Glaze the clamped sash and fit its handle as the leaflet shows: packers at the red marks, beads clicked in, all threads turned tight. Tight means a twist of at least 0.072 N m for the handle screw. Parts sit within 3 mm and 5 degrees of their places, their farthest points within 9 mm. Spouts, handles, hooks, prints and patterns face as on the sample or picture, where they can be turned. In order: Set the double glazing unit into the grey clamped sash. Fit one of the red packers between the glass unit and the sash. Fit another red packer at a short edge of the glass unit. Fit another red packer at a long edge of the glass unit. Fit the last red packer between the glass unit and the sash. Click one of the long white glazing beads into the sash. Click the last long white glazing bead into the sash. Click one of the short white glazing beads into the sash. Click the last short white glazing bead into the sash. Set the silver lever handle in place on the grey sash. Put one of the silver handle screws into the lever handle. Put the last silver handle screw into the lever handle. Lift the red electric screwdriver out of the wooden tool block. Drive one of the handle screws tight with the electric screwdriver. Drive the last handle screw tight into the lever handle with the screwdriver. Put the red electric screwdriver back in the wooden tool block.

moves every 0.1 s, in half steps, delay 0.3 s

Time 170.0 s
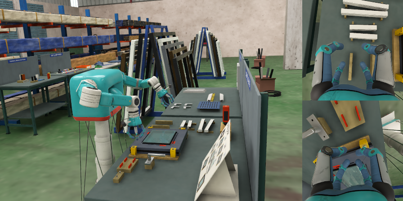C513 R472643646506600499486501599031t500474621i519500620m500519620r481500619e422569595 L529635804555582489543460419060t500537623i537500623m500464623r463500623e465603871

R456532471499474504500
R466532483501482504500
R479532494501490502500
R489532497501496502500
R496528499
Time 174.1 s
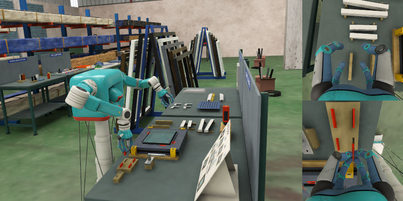C513 R459654634501600500451500587008t500491623i513500623m500513623r491500624e409567593 L529634804556582489543460419060t500537623i537500623m500464623r463500623e465603871

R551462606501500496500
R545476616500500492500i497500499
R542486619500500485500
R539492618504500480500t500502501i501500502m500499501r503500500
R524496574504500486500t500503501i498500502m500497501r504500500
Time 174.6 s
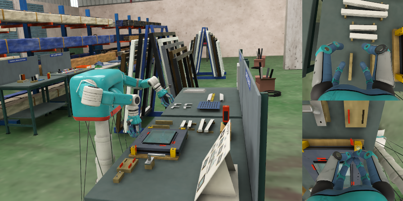C513 R472640654502600500451501587004t500492622i510500621m500510622r493500623e428569598 L530634804556582489543460419060t500537623i537500623m500464623r463500623e465603871

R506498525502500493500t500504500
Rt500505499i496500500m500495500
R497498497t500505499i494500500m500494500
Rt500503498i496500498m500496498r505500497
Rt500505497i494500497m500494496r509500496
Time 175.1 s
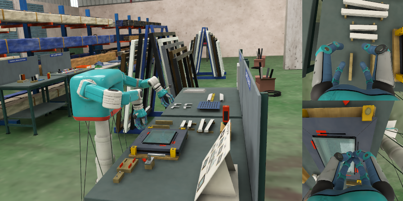C513 R480639676513599502451505587003t500492624i509500624m500509624r493500624e448576608 L530635804555582489543460419060t500537623i537500623m500464623r463500623e465603871

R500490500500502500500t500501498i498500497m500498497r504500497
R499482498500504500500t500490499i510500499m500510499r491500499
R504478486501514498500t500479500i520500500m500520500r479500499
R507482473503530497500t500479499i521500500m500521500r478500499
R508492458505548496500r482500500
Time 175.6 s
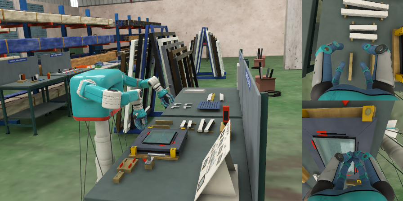C513 R480639676514599502451505587001t500493624i508500624m500508624r493500624e447576608 L530635804555582489543460419060t500537623i537500623m500464623r463500623e465603871

R508504443507564496500
R507508433508574493500
R504508430508578491500
R500506431510580491500
R498504432512580492500
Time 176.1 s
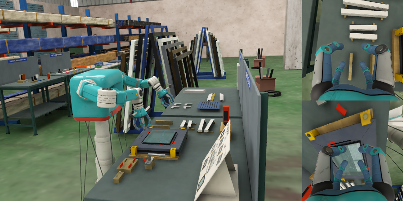C513 R482635669516599501477503597042t500471623i528500623m500528623r473500623e440573603 L529635804555582488543460419060t500537623i537500623m500464623r463500623e465603871

R498518432512578492500
R501538433512576490500
R501556441510566491500
R500566452510556493500
R500558466507538496500e489520497
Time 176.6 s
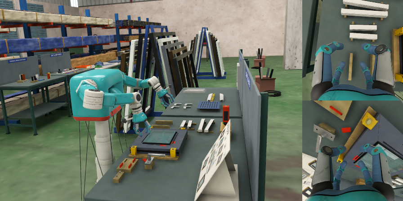C513 R483639648522597496553491584046t500470623i530500623m500530623r470500623e425573596 L529634804555582488543460419060t500537623i537500623m500464623r463500623e465603871

R501538481503522497500
R500520492501512498500
R497510497
hold
R500498500
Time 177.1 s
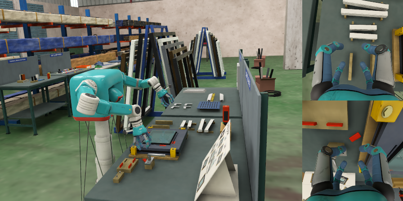C513 R484653637525597494583482553046t500470623i530500623m500530623r470500623e420578595 L529635804555582489543460419060t500537623i537500623m500464623r463500623e465603871

hold
hold
R498498501501490504500
R499498502500478508500
R499500502499460517500
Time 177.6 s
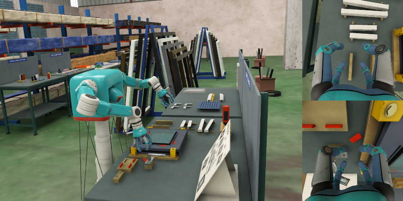C513 R484655636525596493584481550046t500470623i530500623m500530623r470500623e420579595 L530635804555582489543460419060t500537623i537500623m500464623r463500623e465603871

R499502504499446523500
R500502506499440525500
R500502506499440525500
R499500504499452519500
R499500502500468513500
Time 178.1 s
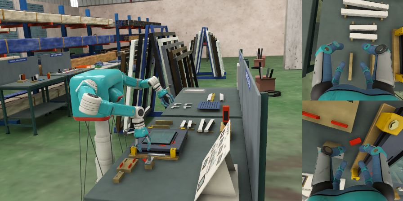C513 R484656637513599499566492575046t500470623i530500623m500530623r470500623e422578596 L529634804555582489543460419060t500537623i537500623m500464623r463500623e465603871

R498500501500484506500
hold
R498496501
hold
Rt500499501i501500500m500501500
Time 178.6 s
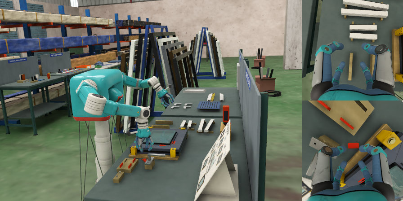C513 R484657638501600500539499592046t500470623i530500623m500530623r470500623e428579598 L529635804555582489543460419060t500537623i537500623m500464623r463500623e465603871

Rt500493503i509500502m500506502r491500502
Rt500480504i531500502m500520503r469500502
Rt500468502i548500497m500534502r452500496
Rt500465498i551500488m500536498r449500488
Rm500527496
Rt500487497r481500490
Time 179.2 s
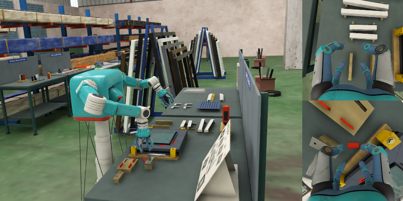C513 R483657638501600500540499592059t500463626i539500625m500536625r461500625e428579598 L529635804555582489543460419060t500537623i537500623m500464623r463500623e465603871

Ri511500492m500506498r489500492
Ri508500494r492500493
Rt500504500i507500495m500496500r494500495
Rt500512500m500488500r496500497
Rm500488500
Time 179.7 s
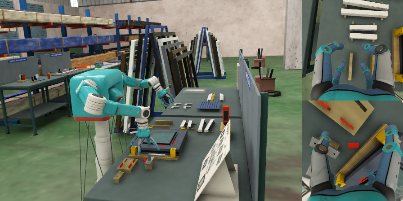C513 R483657638501600500540499592126t500428624i589500614m500572623r410500614e428579598 L529635804555582489543460419060t500537623i537500623m500464623r463500623e465603871

Rt500510499m500489499
Rt500507499m500489499
Rt500506500m500489500
Rt500505500m500488500
Rt500505500m500487498
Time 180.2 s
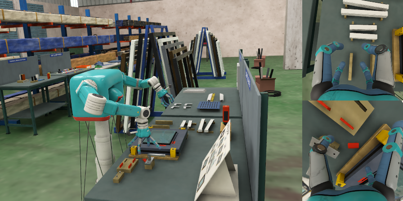C513 R483657638501600500540499592107t500440624i596500609m500560623r403500608e428579598 L529635804555582489543460419060t500537623i537500623m500464623r463500623e465603871

Rt500507500m500488496
Rt500508500m500488492
Rt500508500m500487490
Rt500508498m500495495
Rt500508495m500496495
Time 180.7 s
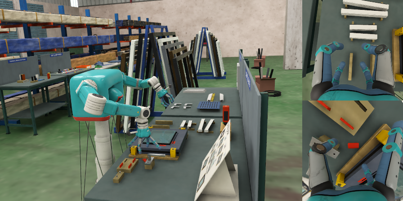C513 R483657638501600500540499592080t500449623i596500609m500542621r404500608e428579598 L529635804555582489543460419060t500537623i537500623m500464623r463500623e465603871

Rt500510493m500498498
Rt500512490
Rt500509496m500497498r501500501
Rt500499500m500499500r501500500
Rt500499499r500500499
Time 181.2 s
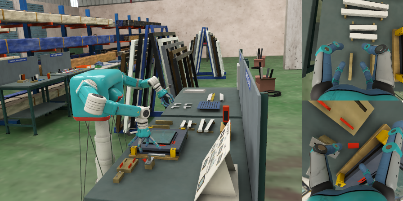C513 R483657638501600500540499592056t500462619i596500609m500531612r404500608e428579598 L529635804555582489543460419060t500537623i537500623m500464623r463500623e465603871

Rt500500496r499500499
Rt500503497m500499499r499500499
Rt500501500i498500501m500497498r501500501
Rt500501500i500500499m500500499r500500501
R500500500t500501499i501500499m500501501
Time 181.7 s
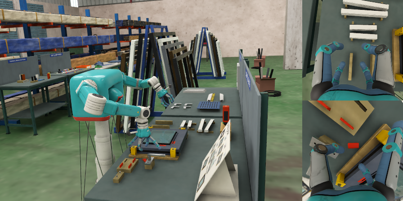C513 R483657638501600500540499592047t500469612i596500609m500529611r403500608e428579598 L529635804555582489543460419060t500537623i537500623m500464623r463500623e465603871

Rm500502501
R498500501
R498500501
R498500501
R498500501
R498500501
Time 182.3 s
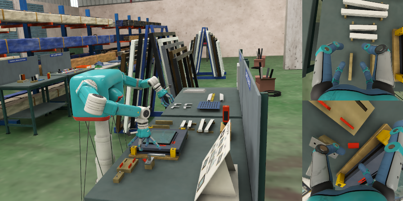C513 R484657638501600500540499592046t500470611i597500608m500529611r404500608e428579598 L530635804555582489543460419060t500537623i537500623m500464623r463500623e465603871

hold
R500500500
hold
R498500501
R498500501
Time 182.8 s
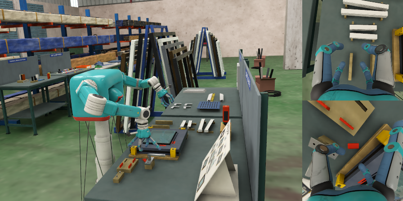C513 R483658638501600500540499592046t500470611i597500608m500530611r404500608e428579598 L529635804555582489543460419060t500537623i537500623m500464623r463500623e465603871

R498500501
hold
R498500501
hold
R500500500
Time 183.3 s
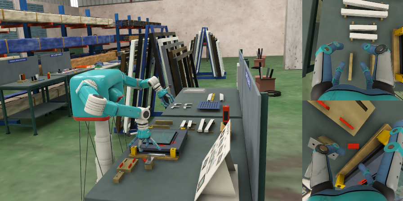C513 R483658638501600500540499592046t500470611i597500608m500530611r404500608e428580598 L529635804555582489543460419060t500537623i537500623m500464623r463500623e465603871

R500500500
R498502501
R498504501
R498508501
R498512501
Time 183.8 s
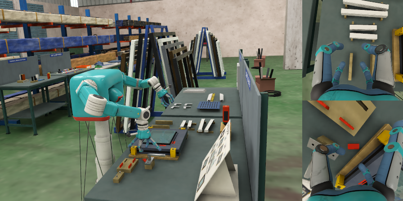C513 R484659638501600500540499592046t500470611i597500608m500530611r404500608e428580598 L529635804555582489543460419060t500537623i537500623m500464623r463500623e465603871

R500514500
R500516500
R498516499
R498516499
R498518501
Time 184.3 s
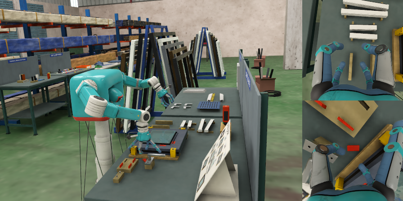C513 R484662638501600501540499592046t500470611i597500608m500530611r404500608e429582598 L529635804555582489543460419060t500537623i537500623m500464623r463500623e465603871

R499516502
R500512500
R499508498
R498504501
hold
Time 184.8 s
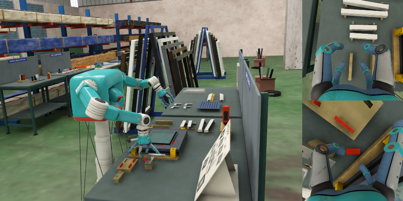C513 R483667638501600501540499592046t500470611i597500608m500530611r404500608e429585599 L530635804555582489543460419060t500537623i537500623m500464623r463500623e465603871

hold
hold
R501502498500498500500
R507504494500496500500
R510508491500494500500
R513512488500492500500
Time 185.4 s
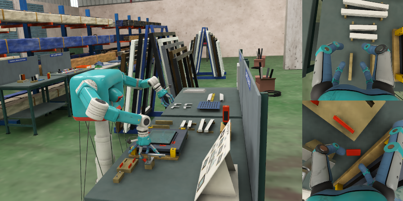C513 R484669638501600500540499592046t500470611i597500608m500530611r404500608e430586599 L529635804555582489543460419060t500537623i537500623m500464623r463500623e465603871

R512514490500492500500
R508514491
R503514495500498500500
R500514500
R500512500
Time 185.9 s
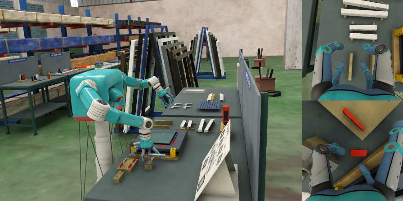C513 R487672635501600500534499594046t500470611i597500608m500530611r404500608e431588600 L530635804555582489543460419060t500537623i537500623m500464623r463500623e465603871

R498516499
R496516499498500501500
R493514498m500503504
R489514499m500504505
R484512501
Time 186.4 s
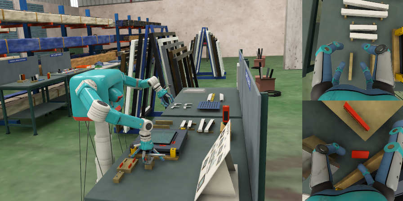C513 R487674635502600502533498594043t500470611i597500608m500527608r404500608e431589600 L529634804556582488542460419060t500537623i537500623m500464623r463500623e465603871

R480514502m500504506
R478514502m500505506
R476512505m500505505
R475514506m500507505
R477514507m500508505
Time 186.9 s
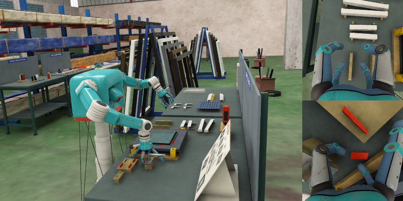C513 R486674635503600502534497594042t500470611i597500608m500526609r404500608e430589600 L529635804555582488543460419060t500537623i537500623m500464623r463500623e465603871

R477512507m500509506
R479512506m500510506
R483512507m500511505
hold
R488514508m500511504
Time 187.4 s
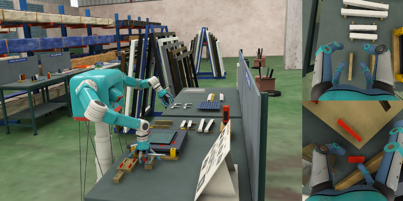C513 R482674636502600502534497594042t500470611i597500608m500526611r404500608e428588599 L529635804555582488543460419060t500537623i537500623m500464623r463500623e465603871

Rm500512504
hold
Rm500513504
Rm500513504
R492512507m500513504
R492508507m500514504
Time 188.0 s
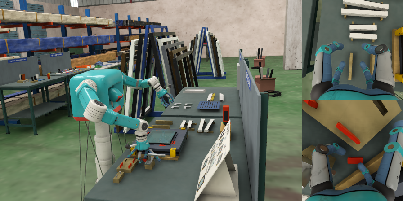C513 R481674636502600502534497594043t500470611i597500608m500527611r404500608e427588599 L529634804556582489543460419060t500537623i537500623m500464623r463500623e465603871

R492502509
R494490508e509490502
R496480507
R499470504
R501464502498500499500
R508462500496498493500m500494498
R515460500495498485500m500491497
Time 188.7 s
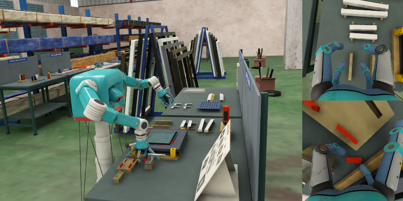C513 R480672636501600501534498594052t500470611i597500608m500536614r404500608e428586598 L529634804556582489543460419060t500537623i537500623m500464623r463500623e465603871

R527458500493498475500m500490496
R535458500491496469500
R542466500490496466500t500501499
R549476502490496466500t500499500
R554488505490496467500t500500499
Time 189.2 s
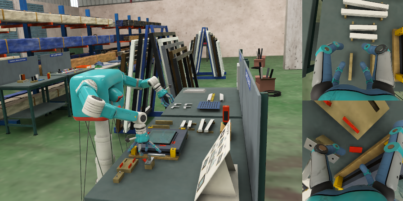C513 R484663637512599497532499595049t500471611i597500608m500533613r404500608e426581597 L529634804555582489543460419060t500537623i537500623m500464623r463500623e465603871

R557496504488496468500t500499501
R556500504489498470500
R551500503491498471500
R537498504494498479500
R521498502496498487500
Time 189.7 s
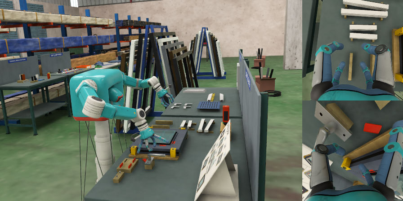C513 R497657637538592490528498596046t500470611i597500608m500530611r404500608e426583598 L529634804555582489543460419060t500537623i537500623m500464623r463500623e465603871

R511498501
R504498501499500496500
hold
hold
hold
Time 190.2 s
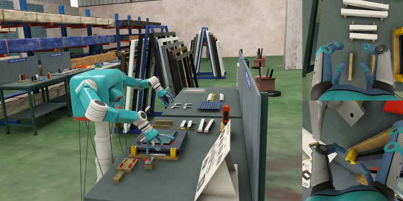C513 R508658638555582486526499596047t500470612i597500608m500530611r404500608e429588599 L529634804555582489543460419060t500537623i537500623m500464623r463500623e465603871

R498504499500502500500
R497510497
R495516497499504498500
R495516497499506498500
R494512500499504498500
